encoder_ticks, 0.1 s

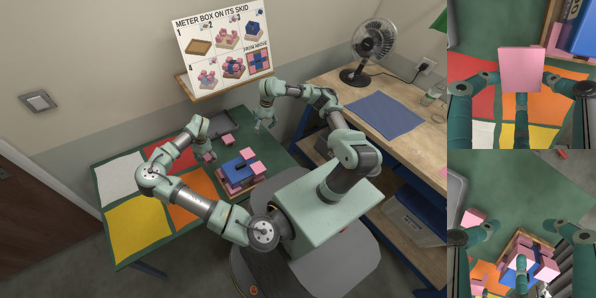R joints 90 31 -72 102 144 -136 -57, 487 -137 200, 0 0 -100, -100 1 0, 70, tips 0 -43 146, 38 21 146, -37 21 147. L joints 101 39 -101 104 -114 100 -109, 496 190 138, 1 -1 -100, -78 -62 0, 40, tips 0 39 146, 34 -20 146, -5 -2 145. Torso joints 325. Base. Camera -45 387 993, 51 -29 -81, -50 -87 0
3067,2399,1224,3208,3689,500,1400,70,0,-43,146,38,21,146,-37,21,147,3196,2497,902,3228,748,3191,803,40,0,39,146,34,-20,146,-5,-2,145,325,0,0,2048

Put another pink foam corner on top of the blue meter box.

3067,2399,1224,3208,3689,500,1400,70,0,-43,146,38,21,146,-37,21,147,3213,2518,891,3271,756,3196,740,25,0,37,146,31,-18,146,-2,-1,144,325,0,0,2048
